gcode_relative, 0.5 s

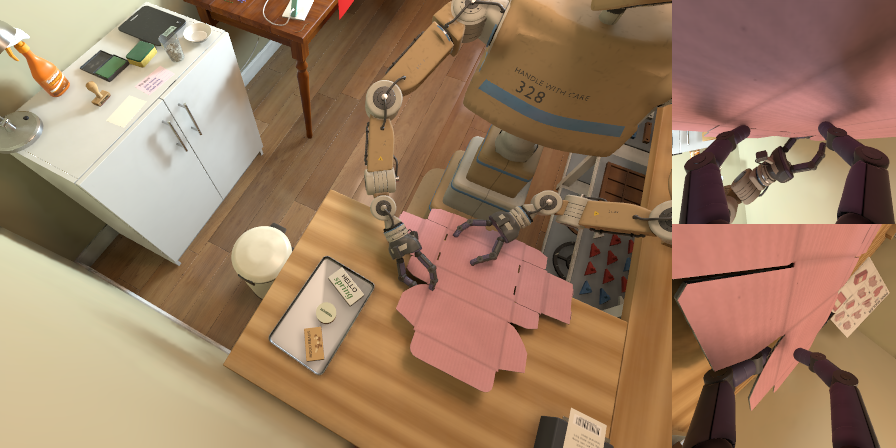R 603 -93 816, 49 78 -39, -32 58 75, 23, tips 0 -21 146, 0 19 146. L 424 -26 777, 68 -56 -48, 69 71 14, 80, tips 0 49 146, 0 -48 146. Base. Camera 929 -179 1723, -38 -20 -90, -46 89 -1

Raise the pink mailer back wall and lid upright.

T1 G91 G1 X-38.1 Y14.3 Z7.3 A-15.0 B-19.9 C25.5 S29.2
T1 M100 (thumb) 0.0 -5.0 0.6
T1 M100 (index) 0.0 6.0 1.2
T2 G91 G1 X3.4 Y0.0 Z-2.0 A0.1 B14.0 C-0.1 S78.9
T2 M100 (thumb) 0.0 -1.0 -0.1
T2 M100 (index) 0.0 -0.1 1.0
